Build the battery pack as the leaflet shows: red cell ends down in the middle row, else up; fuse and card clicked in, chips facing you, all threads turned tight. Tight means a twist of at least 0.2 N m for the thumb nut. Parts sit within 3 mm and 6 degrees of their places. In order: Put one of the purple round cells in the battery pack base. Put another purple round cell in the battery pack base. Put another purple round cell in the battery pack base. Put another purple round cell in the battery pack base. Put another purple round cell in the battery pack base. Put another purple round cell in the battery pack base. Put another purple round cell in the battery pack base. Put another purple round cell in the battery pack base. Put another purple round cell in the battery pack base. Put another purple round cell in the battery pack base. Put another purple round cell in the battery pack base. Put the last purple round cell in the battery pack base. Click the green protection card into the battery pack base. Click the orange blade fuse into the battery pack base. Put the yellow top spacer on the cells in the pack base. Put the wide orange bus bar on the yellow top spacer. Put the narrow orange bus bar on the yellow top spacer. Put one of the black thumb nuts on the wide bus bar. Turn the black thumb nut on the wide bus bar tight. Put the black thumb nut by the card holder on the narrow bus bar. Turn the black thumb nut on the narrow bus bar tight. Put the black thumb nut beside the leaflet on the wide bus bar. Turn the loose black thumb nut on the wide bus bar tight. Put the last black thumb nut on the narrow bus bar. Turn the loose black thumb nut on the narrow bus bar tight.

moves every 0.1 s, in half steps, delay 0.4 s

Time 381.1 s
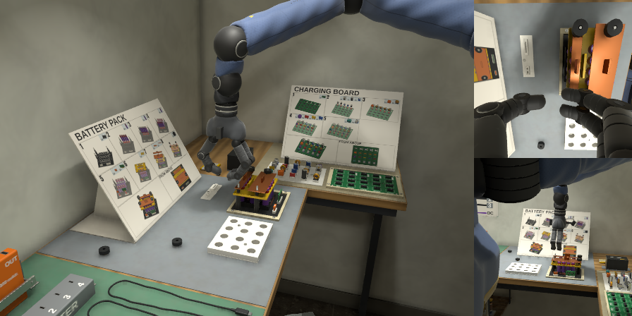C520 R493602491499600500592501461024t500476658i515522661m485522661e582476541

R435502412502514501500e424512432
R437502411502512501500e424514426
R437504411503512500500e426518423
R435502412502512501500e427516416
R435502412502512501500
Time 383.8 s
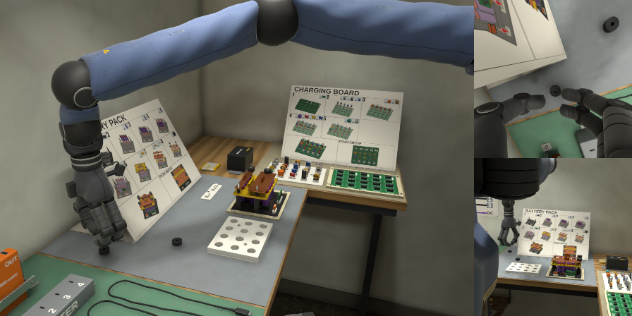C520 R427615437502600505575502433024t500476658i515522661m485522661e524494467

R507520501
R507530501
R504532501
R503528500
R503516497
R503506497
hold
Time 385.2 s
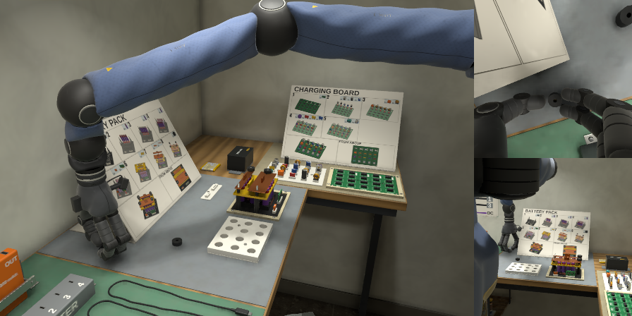C520 R428623437502600505575502433024t500477658i515522661m485522661e524499468

Rt500498500i500501500m500501500
R501498498t500500499i500499499m500499499
Rt500503497i500498498m500498498
Rt500505497i500495498m500495498
Rt500505498
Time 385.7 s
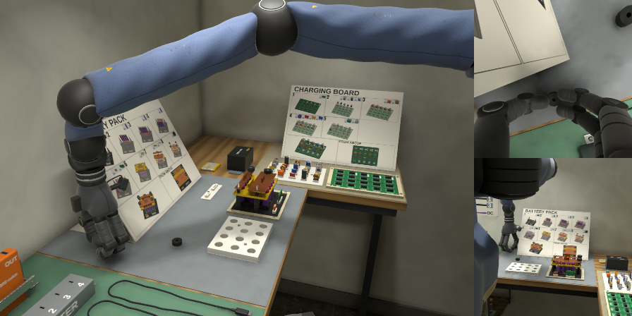C520 R428623437502600505575502433012t500482659i515516661m485516660e524499468

hold
hold
hold
hold
hold
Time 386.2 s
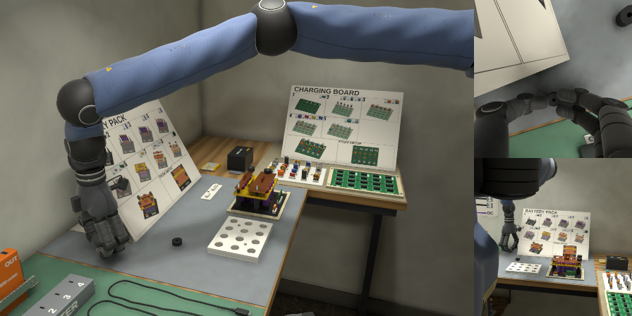C520 R427623437502600505575502433012t500481658i515516660m485516660e524499468

hold
R507490495
R516480490
R535468480
R562464466500498500500
R581462469500488500500
R590468486500474500500
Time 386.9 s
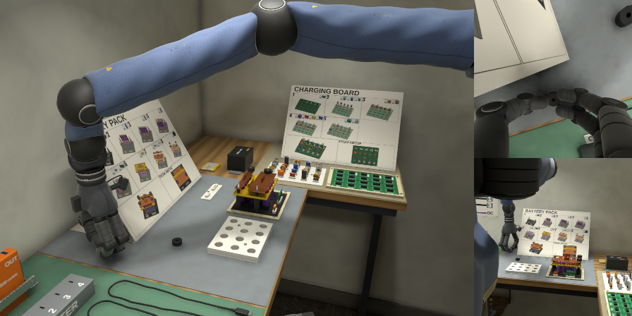C520 R428622437502600505575502433012t500481659i515515660m485515660e524498470

R584472508498462499500
R577478523500454497500e535462561
R570482532500448497500e536462556
R563484537500446497500e538466555
R559484542498446499500e541470557
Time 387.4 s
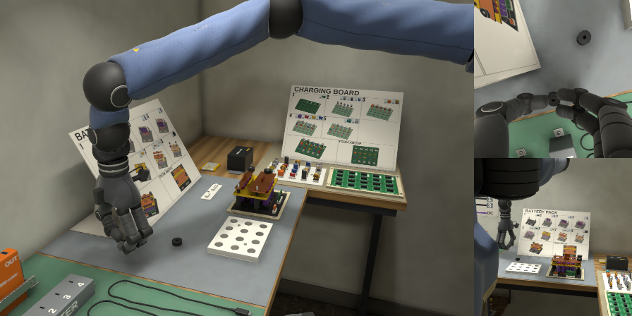C520 R446614432500600505582503443012t500481659i515515660m485515660e532488487

R559484542498448499500
R561486543500448497500
R559486542500446497500
R558486540500446497500
R558486540500446497500e544472544
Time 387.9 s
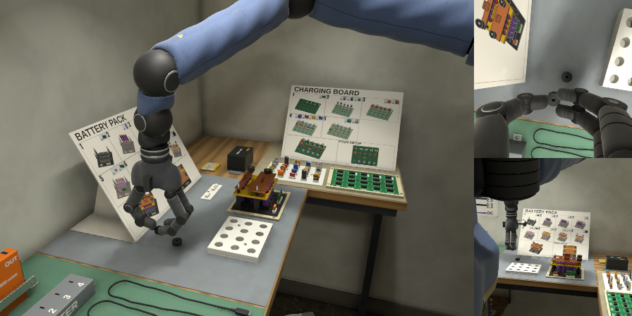C520 R463610442497600504599503488012t500481659i515515660m485515660e543477503

R558484543500446497500e547472544
R559486542500446497500e549472544
R559486542500448497500
R558484540500448497500
R559486542500448497500e555510559
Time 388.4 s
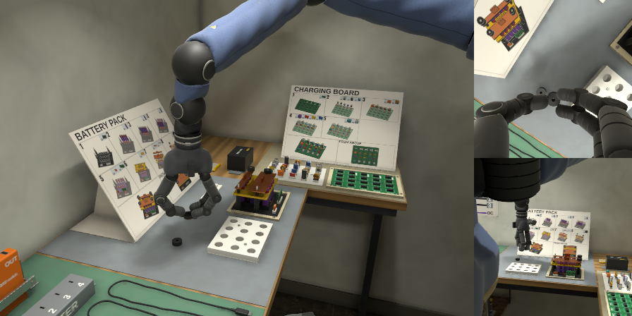C520 R478607454497600503593502537012t500481659i515515660m485515660e556469515

R558486540501448498500e557518560
R558488543501446498500
R555486541501446498500e556512549
R558484540500448497500e559520552
R558486540500448497500
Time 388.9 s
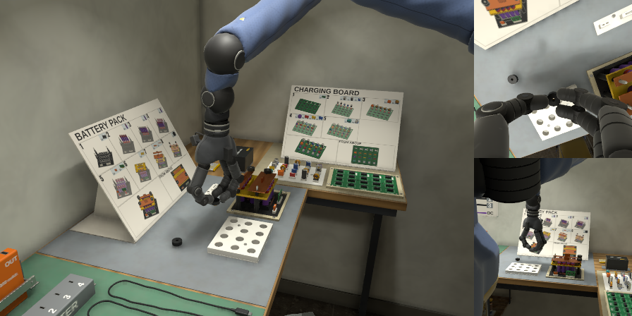C520 R494604465498600501564501576012t500481659i515515660m485515660e570466529

R556486542501446498500
R558486540503446497500e559516542
R556488539503450497500e561526543
R551494535501454498500e554520535
R539498528501464498500
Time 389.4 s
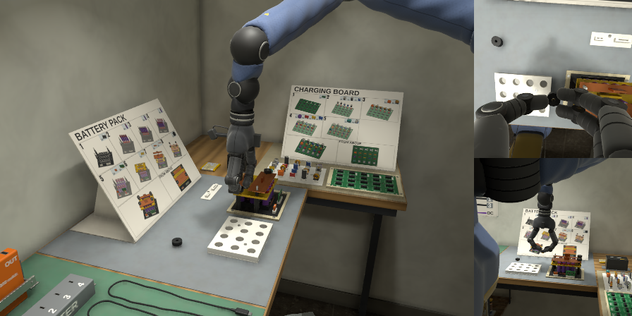C520 R507601476498600500525501597012t500481659i515515660m485515660e583467540

R526506516501478498500
R512510505501490498500
R503506500501496498500
R501500498
hold
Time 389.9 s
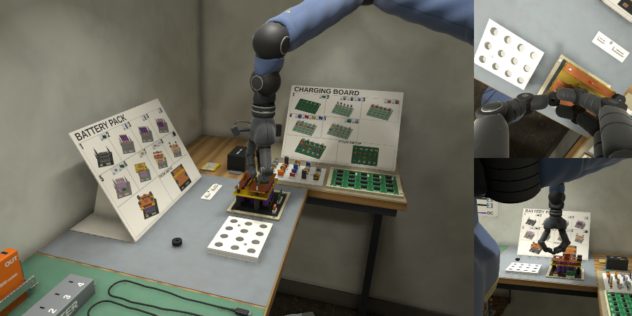C520 R521599486499600500481500598012t500481659i515515660m485515660e598470549

hold
hold
hold
hold
hold
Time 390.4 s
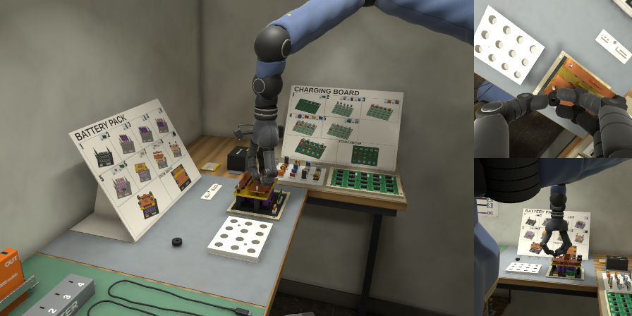C520 R522601487500600500476500597012t500481659i515515660m485515660e599471550

hold
hold
R500498497
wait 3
R500496497
R495494493
R491494492
R490496494
R491498495
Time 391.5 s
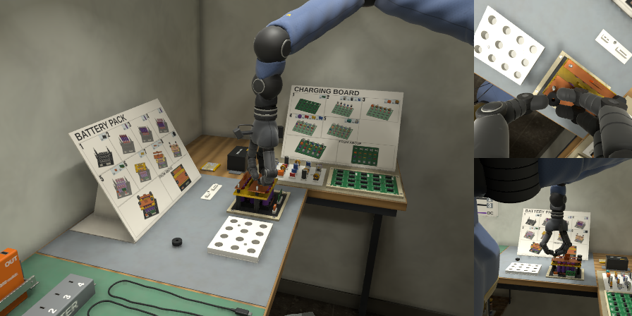C520 R522601487500600500476500597012t500481659i515515660m485515660e599471549

R491500495
R492500494
R495500496
R498500496
hold
